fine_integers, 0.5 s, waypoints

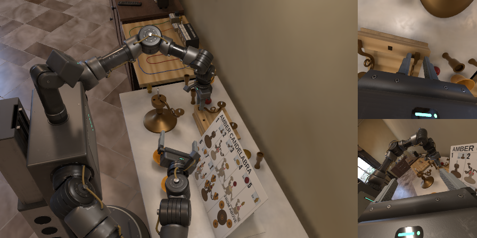R 426 -105 335, 25 97 -7, 87 -26 -42, 110. L 630 282 96, -5 0 -100, -2 100 0, 32. Base. Camera 251 -832 1215, 16 67 -72, 97 -24 -1
42639,-10528,33545,-15837,-7489,-10487,11000,62950,28181,9607,325,-30878,-51,3157,0,0,0

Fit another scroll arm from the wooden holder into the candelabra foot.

42552,-10509,33523,-15835,-7494,-10489,11000,62950,28181,8007,296,-30877,85,0,-20,0,-3
